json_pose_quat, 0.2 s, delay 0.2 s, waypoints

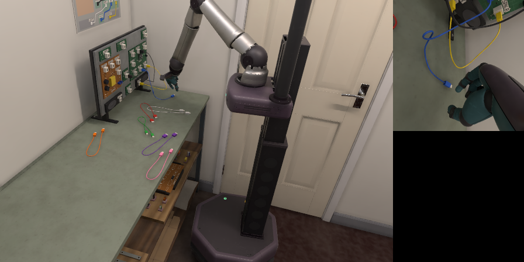R 476 -340 939, -29 -27 -92, 75 -66 -5, 16, tips 15 25 124, 15 69 126, 6 43 74, -10 40 66, -21 39 60. Base. Camera 144 1252 1667, 9 -84 -53, -99 -15 7
{"arm": {"position": [0.476, -0.340, 0.939], "rotation": [0.061, 0.890, 0.410, -0.192], "gripper": 0.016, "thumb": [0.015, 0.025, 0.124], "index": [0.015, 0.069, 0.126], "middle": [0.006, 0.043, 0.074], "ring": [-0.010, 0.040, 0.066], "little": [-0.021, 0.039, 0.060]}, "base": [0.000, 0.000, 0.000]}

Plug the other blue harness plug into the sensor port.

{"arm": {"position": [0.505, -0.390, 0.911], "rotation": [0.169, 0.821, 0.479, -0.258], "gripper": 0.015, "middle": [0.006, 0.042, 0.073]}}
